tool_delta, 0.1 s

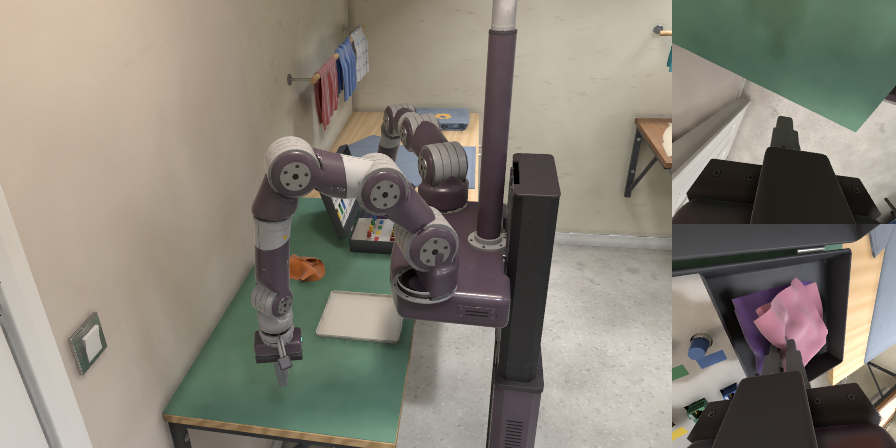R 141 973 1948, 10 89 44, 18 -45 88, 11. L -163 882 972, -1 100 9, 100 0 7, 0. Base. Camera 1040, -3 47 88, 100 6 0

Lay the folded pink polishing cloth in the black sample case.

R500484509503501500495 L500500500500500500501
